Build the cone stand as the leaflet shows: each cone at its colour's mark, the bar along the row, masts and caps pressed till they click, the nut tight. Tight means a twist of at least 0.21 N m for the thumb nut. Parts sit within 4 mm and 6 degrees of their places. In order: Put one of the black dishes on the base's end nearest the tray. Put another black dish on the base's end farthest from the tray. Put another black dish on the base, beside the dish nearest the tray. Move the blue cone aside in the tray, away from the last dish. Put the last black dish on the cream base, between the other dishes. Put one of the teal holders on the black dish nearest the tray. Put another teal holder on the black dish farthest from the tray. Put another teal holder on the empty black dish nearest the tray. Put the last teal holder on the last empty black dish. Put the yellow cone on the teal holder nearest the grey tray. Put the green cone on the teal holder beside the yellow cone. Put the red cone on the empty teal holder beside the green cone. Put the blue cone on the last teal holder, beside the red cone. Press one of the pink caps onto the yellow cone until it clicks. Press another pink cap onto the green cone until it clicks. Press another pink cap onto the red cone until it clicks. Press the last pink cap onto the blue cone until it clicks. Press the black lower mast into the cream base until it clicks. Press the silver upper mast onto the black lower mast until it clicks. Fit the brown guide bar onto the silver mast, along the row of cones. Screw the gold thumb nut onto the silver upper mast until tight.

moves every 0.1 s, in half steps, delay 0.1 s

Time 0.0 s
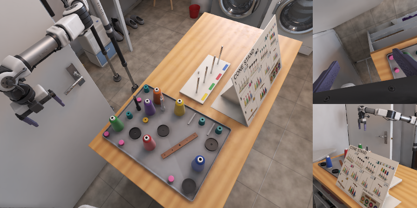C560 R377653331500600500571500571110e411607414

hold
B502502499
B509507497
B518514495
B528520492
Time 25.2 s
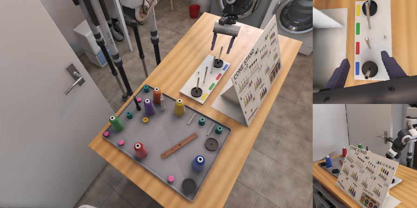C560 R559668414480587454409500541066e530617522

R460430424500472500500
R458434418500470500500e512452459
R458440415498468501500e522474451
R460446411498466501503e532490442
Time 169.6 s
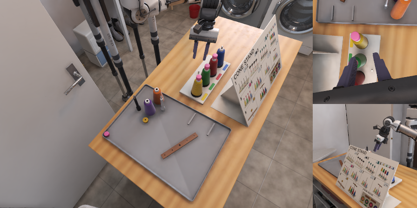C560 R529657393486591461406500534034e544642500

R402502441509500498500e528460409
R402506444510500497500
R402508444510502497500
R403510443509500495500
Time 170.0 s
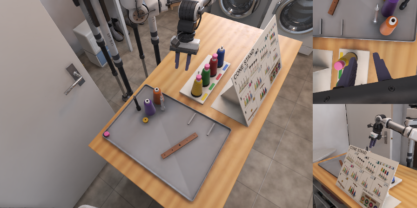C560 R509658381488594468406500534034e550632482

R403512443507500496500
R403514443509500498500
R403516443510500497500
R405516441510500497500
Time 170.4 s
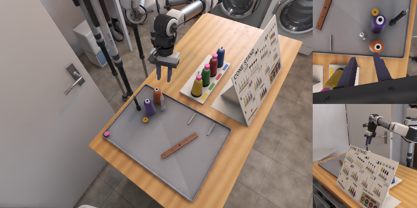C560 R489660369490596474406499534034e551622457

R404518444510500497500
R404520444509500498503
R404522444507502496500e446490381
R404522444507502496500
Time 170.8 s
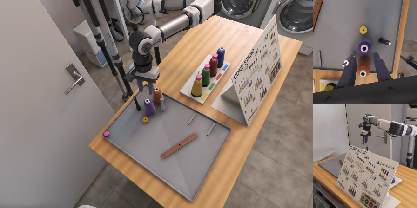C560 R471664359492598481406499534034e543615431

R406524446510500497500
R407526445510500497500
R407530445509500498500
R407534445509500498500
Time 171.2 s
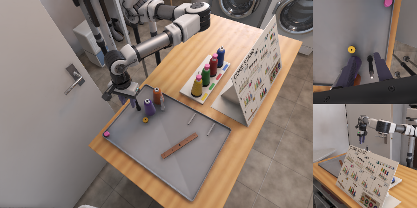C560 R449670346495599489406499535037e528614407

R406536446509500498500
R408540446507500496500
R413548448507500496500
R419554453507500496500
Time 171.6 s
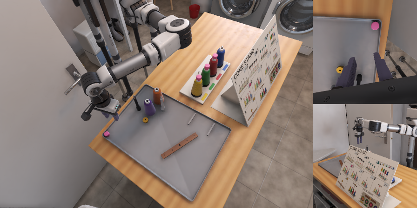C560 R430678335498600496406500534037e509616390

R437558461506500498500
R457558473504500499500
R480550485
R493538495
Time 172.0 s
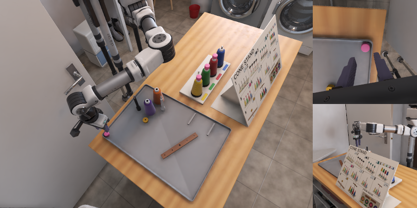C560 R419688329500600501406500534037e493623380

R499520498
R500508500
hold
hold
R502508499
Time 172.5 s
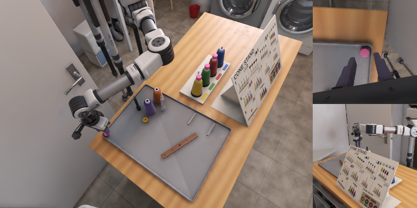C560 R418693328500600501406499534037e492626380

R500518500
R500530500
R500536500
R500532500
